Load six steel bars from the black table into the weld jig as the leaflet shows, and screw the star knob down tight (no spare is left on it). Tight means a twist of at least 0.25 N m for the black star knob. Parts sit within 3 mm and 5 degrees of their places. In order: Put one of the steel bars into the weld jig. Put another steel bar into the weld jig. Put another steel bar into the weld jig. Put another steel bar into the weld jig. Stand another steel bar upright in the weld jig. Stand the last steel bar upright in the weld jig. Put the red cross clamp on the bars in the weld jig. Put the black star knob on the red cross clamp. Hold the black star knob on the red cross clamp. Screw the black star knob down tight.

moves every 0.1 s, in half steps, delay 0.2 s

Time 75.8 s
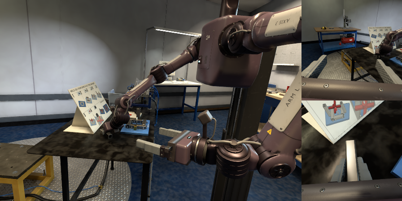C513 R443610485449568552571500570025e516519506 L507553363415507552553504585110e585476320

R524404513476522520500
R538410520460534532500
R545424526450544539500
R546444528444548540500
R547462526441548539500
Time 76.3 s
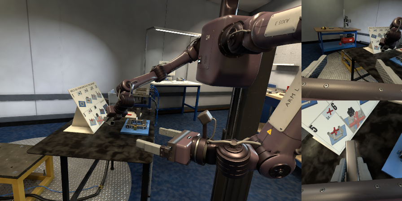C513 R448589487446570547579523556025e520520525 L507553363415507552553504585110e585476320

R549474525440548535500
R549480525440550533500
R549486523439550531500
R549492523439548527500
R549496523438546523500
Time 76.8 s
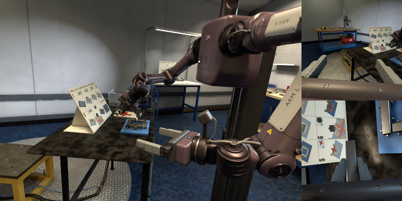C513 R460578494440573533575566492025e537526547 L507553363415507552553504585110e585476320

R549498523437548521500
R549504523437548519500e536440564
R549508523434548518500
R547510524434548516500
R549516523437546513500
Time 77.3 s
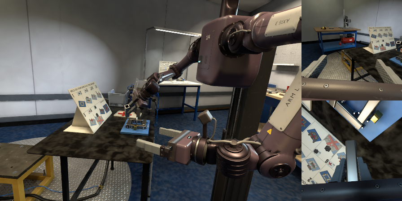C513 R474578500435574517541553426025e550514566 L507553363415507552553504585110e585476320

R544520522441544510500
R533528517454534507500
R517538510476518504500
R507534504490506502500
R502516500
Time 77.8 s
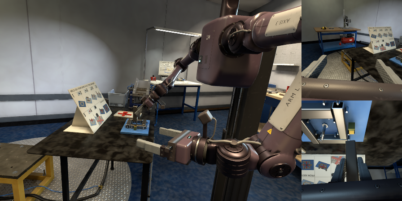C513 R485584505432573503500504400025e560504575 L508553363415507552553504585110e585476320

R502502501500500500500
hold
hold
R502500500
R502506500
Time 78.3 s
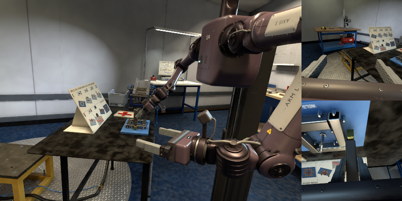C513 R486588506432573502497500400025e561506575 L507553363415507552553504585110e585476320

R502510500
R502510500
R502508501
R502510501
R502510501
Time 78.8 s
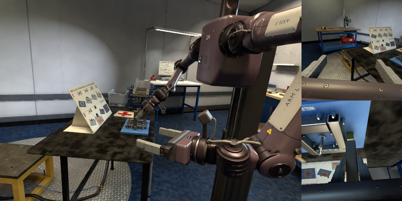C513 R486590505432573502497500400025e561507574 L507553363415507552553504585110e585476320

R502510501
R502510501
R502508501
R502508501
R502510501
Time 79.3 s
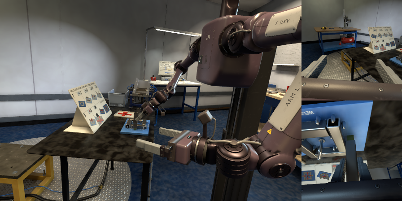C513 R486594506432573502497500400025e560509573 L507553363415507552553504585110e585476320

R502510501
R502508501
R502508500
R502510500
R502510501e491502496
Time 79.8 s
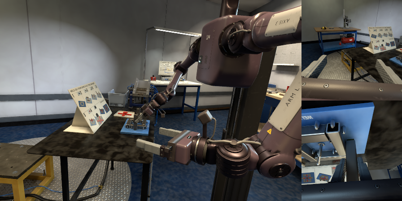C513 R486597506432573502497500400025e560510572 L507553363415507552553504585110e585476320

hold
R502506501
hold
hold
R500498502500500500500
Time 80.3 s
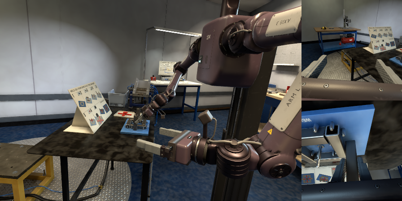C513 R486598505431573502497500400025e559511571 L507553363415507552553504585110e585476320

hold
hold
hold
R502498501
hold
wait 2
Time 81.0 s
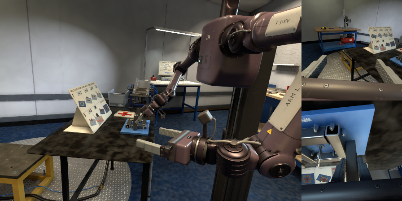C513 R486598506432573502497500400025e559511572 L507553363415507552553504585110e585476320

R502498500500500500525
hold
hold
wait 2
R503500503
R503500503
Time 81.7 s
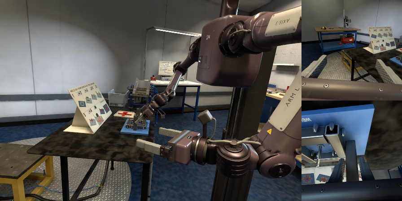C513 R486598505432573502497500400039e559511571 L507553363415507552553504585110e585476320

R516486500
R533466500
R542442504504496501500
R544424510511492502500
R524426531531478501500
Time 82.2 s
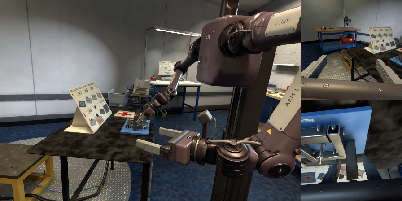C513 R489594505432573502497500400050e560509573 L507553363415507552553504585110e585476320

R498438554553460500500
R481454566565450497500
R473468570567450495500
R473478570567450495500
R473486570566450493500
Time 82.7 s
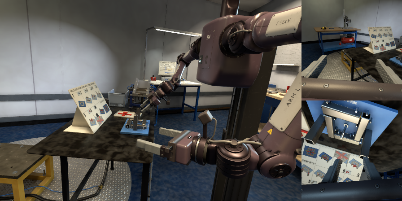C513 R492577515431571509524535410050e565493580 L507553363415507552553504585110e585476320

R472490572568452490500
R472494572567454488500
R470500573567454486500
R470504573566454484500
R468508575568454482500
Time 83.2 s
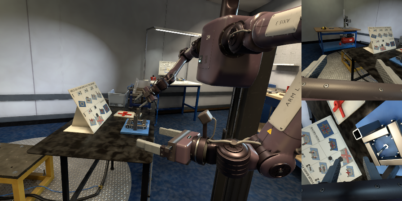C513 R484573535429568521560573467050e569485582 L507553363415507552553504585110e585476320

R468512575568454482500
R467518578567456480500
R466524582568456476500
R462534585568458474500
R463546587566460474500
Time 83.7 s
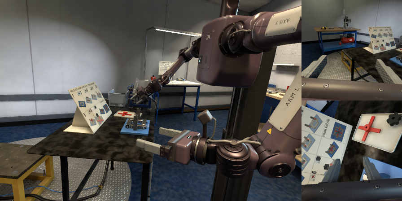C513 R475576556429563532570558542050e568485582 L507553363415507552553504585110e585476320

R464556582556466476500e466534487
R470562573543474482500
R476556555526484490500
R490548535513492495500
R496528517
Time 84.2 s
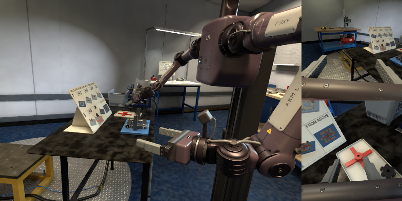C513 R464590578430558542555507583050e561493579 L507553363415507552553504585110e585476320

hold
R504498499500500500500
R504498499
R500500500
R489510507
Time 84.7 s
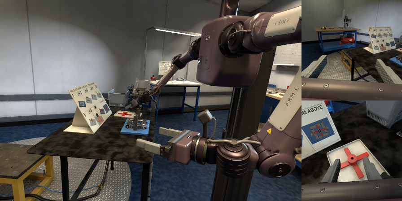C513 R462597583430557543552500585050e558498577 L507553363415507552553504585110e585476320

R477520514
R466532520
R460540524500498498500
R472542519
R490536509
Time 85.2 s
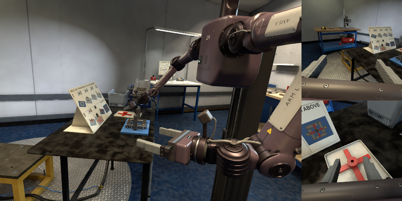C513 R457601586430557543552500585050e554502574 L507553363415507552553504585110e585476320

R502522500
hold
hold
hold
hold
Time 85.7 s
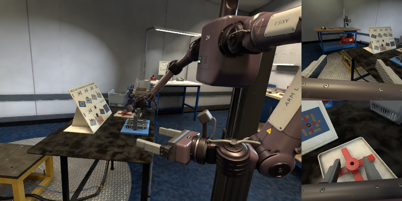C513 R453609589430558542551500586050e550509569 L507553363415507552553504585110e585476320

hold
hold
R500498500
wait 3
R502498500500500500460
R502498500500500500460
R502498500500500502460
R502498500500500502460
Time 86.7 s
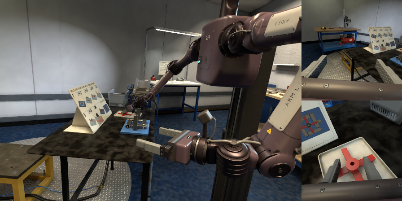C513 R453609589430558542551500586050e550509569 L507553363415507552553504585110e585476320

R502500500500500500470
R502500500
R502492500
R502470500
R502440500
R504414493
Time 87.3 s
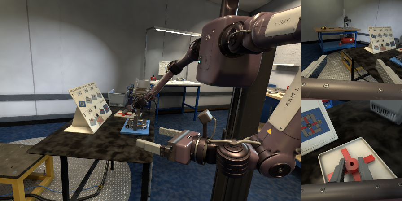C513 R453609588430558542551500586027e550508569 L507553363415507552553504585110e585476320

R510400483
R517394467500498500500
R525398449500496500500
R533410431500496502500
R540426417500496502500
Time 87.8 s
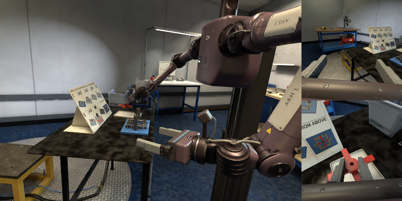C513 R455587585430558542551500586027e558494578 L507553364415507552553505585110e585476320

R546446407500494500500
R548462400500494500500
R551476395500494500500
R553490393500494500500
R551502393499494502500
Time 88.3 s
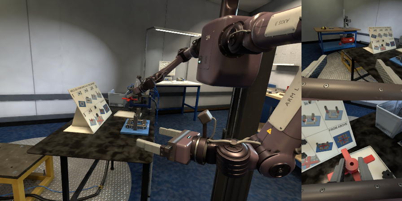C513 R466569562428558539547499588027e567484582 L507553363415507552553504585110e585476320

R548510400499494502500e461546484
R543520414500494500500e441554475
R537524423e432566463
R530542444500498502500e436570455
R518570471e456560461
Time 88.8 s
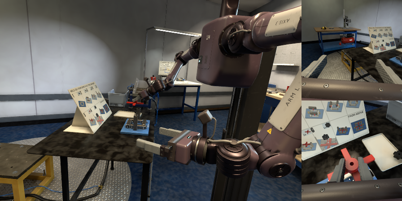C513 R479571534426558534542500591027e559493578 L507553363415507552553504585110e585476320

R508576490
R506564499500500500500
R504540501
hold
R504500499
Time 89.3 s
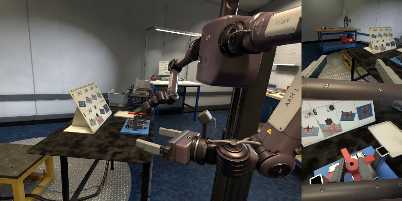C513 R483588526425558533541500591027e549508569 L507553363415507552553504585110e585476320

hold
hold
R502500501
R504504501500498502500
R504506501500496502500
R504508501
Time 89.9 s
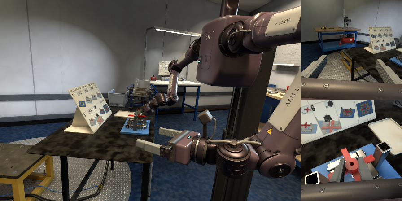C513 R483590526426558533541500591027e549509569 L507553363415507552553504585110e585476320

R502508501
R502508500
R502508501
R502510501
R502510501
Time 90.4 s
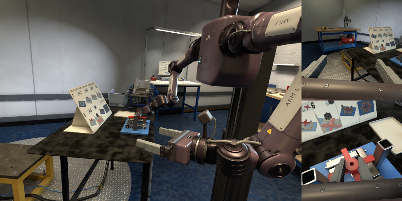C513 R484593526425557532539500592027e549510568 L507553363415507552553504585110e585476320

R502508501
R502508500
R502510500
R502510500
R504510501
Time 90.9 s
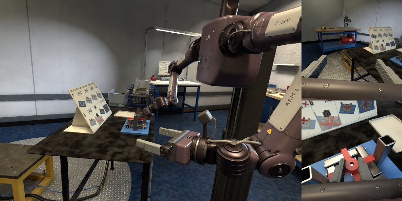C513 R484596526425557532539500592027e549512567 L507553363415507552553504585110e585476320

R500498502500500500500
R502500501
hold
hold
hold
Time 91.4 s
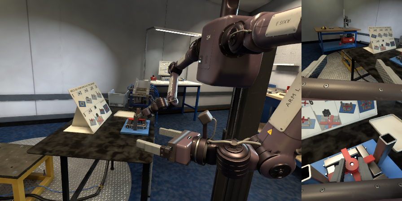C513 R484597526425557532539500592027e549512567 L507553363415507552553504585110e585476320

hold
hold
R502498501500500498500
R502500501
R502504501
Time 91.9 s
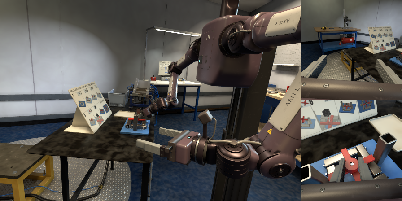C513 R484597526425557532539500592027e549512567 L507553363415507552553504585110e585476320

R502508501
R502508501
R502508500
R502508500
R502506501
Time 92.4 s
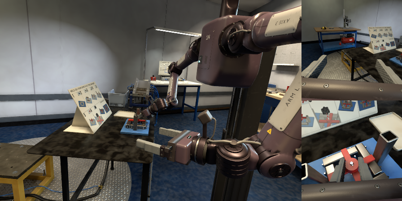C513 R484598526425558532539500592027e549513567 L507553363415507552553504585110e585476320

R504502501
hold
hold
R502502500500500498534
hold
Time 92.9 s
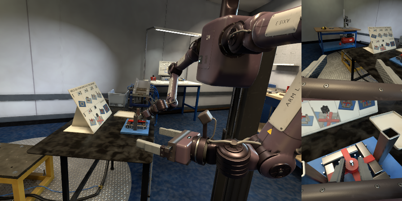C513 R484600526425557532539500592027e549514566 L507553363415507552553504585110e585476320

hold
hold
hold
hold
R502494501
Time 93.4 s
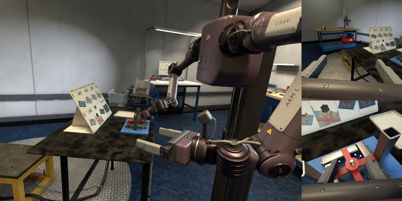C513 R484600526425558532539500592061e549514566 L507553363415507552553504585110e585476320

R502474501
R503448503
R502426510
R502410518500502502500
R503402538500508500500
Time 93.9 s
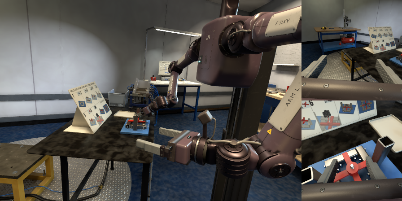C513 R484593526425558532539500592061e549511568 L507553363415507552553504585110e585476320

R504406559500512500500
R503424582500514500500
R503446598498516500500
R506474612498518499500
R509500617500520498500
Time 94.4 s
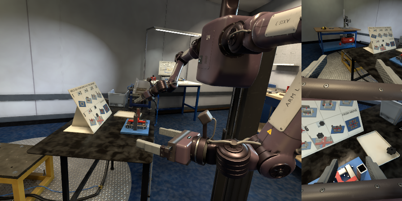C513 R484569542429558539548500588061e561492579 L507553363415507552553504585110e585476320

R509526617500520498500
R507546609498518499500
R505562601498514499500
R505574589500512498500
R505578573500510498500
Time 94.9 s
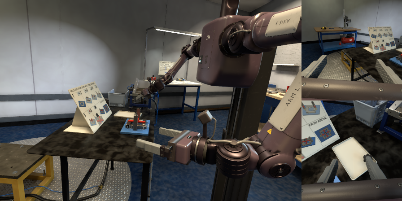C513 R485574573437560550562500578061e573479583 L507553363415507552553504585110e585476320

R505578556500506500500
R505566538
R506550523500502500500
R503528512
hold
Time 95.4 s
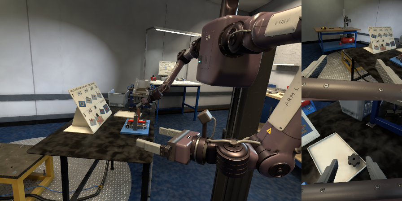C513 R486595589441560554567500574061e567488581 L507553363415507552553504585110e585476320

hold
hold
R490510511e483504496
R476526522e477518491
R466536531e472532486
R470546530
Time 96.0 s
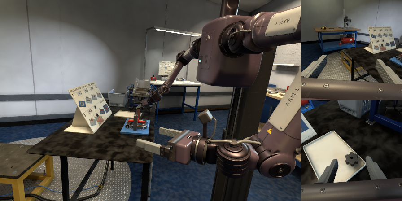C513 R485598591441560554568500574061e564491580 L508553363415507552553504585110e585476320

R478538520500498500500
R496534507
R502518501
hold
hold
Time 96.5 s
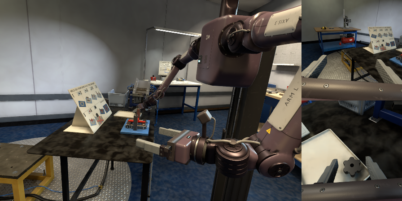C513 R478609597441560554567500574061e558499576 L507553363415507552553504585110e585476320

hold
R502500500500500500460
R502498500500500500460
R502498500500500500460
R502498500500500502460
R502498500500500502460
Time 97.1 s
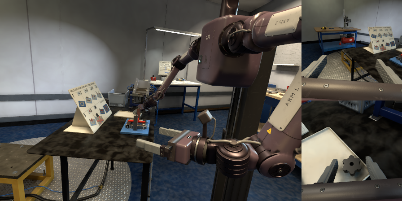C513 R478610597441560554567500574058e557500576 L507553363415507552553504585110e585476320

R502500500500500500490
R502496500500500500490
R502474500500500500490
R500444500
R501416496500496500500
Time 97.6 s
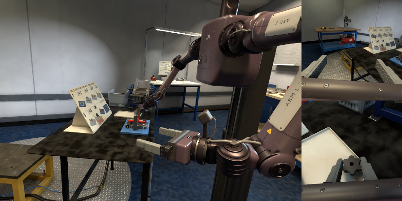C513 R478609597441560554567500574039e557500576 L507553363415507552553504585110e585476320

R502398483500492500500
R504388464500482500500
R503390444500472500500
R502402419500460500500
R502420397500448500500
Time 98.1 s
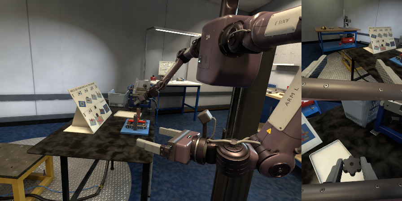C513 R478587592437560549561500579039e568484582 L507553364415507552553505585110e585476320

R506444379500440500500
R508466369498436500500
R509488362499434502500
R513510361499432502500
R513532365498434500500
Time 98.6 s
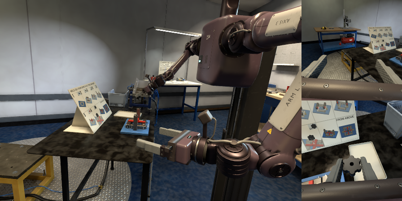C513 R480567564422561514518499598039e580470583 L507553363415507552553504585110e585476320

R513548374500438500500
R515566398500448500500
R514578427498462500500
R509572459498480500500
R505556485500494500500
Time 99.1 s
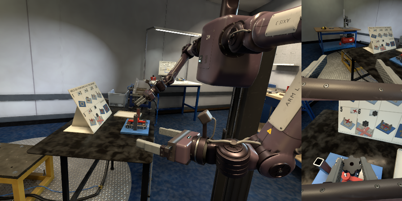C513 R482577529426560469461499592039e573479583 L507553363415507552553504585110e585476320

R504530499
hold
hold
R502498500
hold
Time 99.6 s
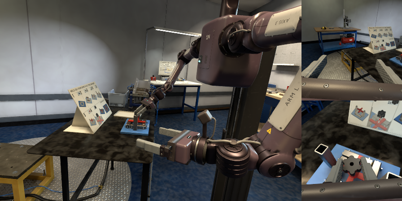C513 R483590524430560462453500588039e567488581 L507553363415507552553504585110e585476320

R500502502500498500500
R500506502
R502508501
R502510501
R502510501e489502498
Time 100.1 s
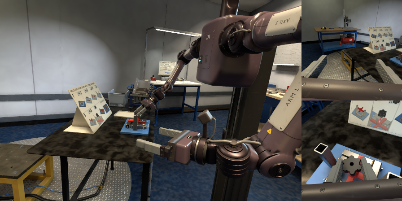C513 R483591524430560461452500588039e567489581 L507553363415507552553504585110e585476320

R504510499
R502508500
hold
R502502500
hold
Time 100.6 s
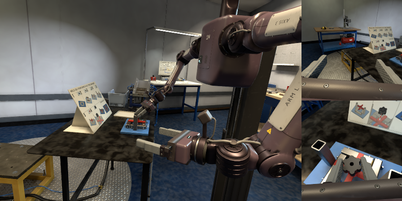C513 R483593524430560462452500588039e565490580 L507553363415507552553504585110e585476320

hold
R502500500
hold
hold
hold
R502498500
hold
hold
hold
R502498500500500500515
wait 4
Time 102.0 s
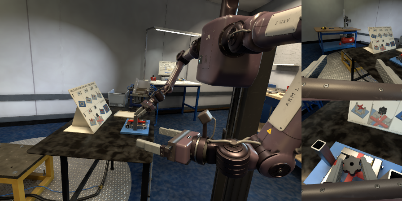C513 R483593524430560462452500588039e565490580 L507553363415507552553504585110e585476320

hold
hold
R502504501506496490500
R502506500513490476500
R502508500521484466500
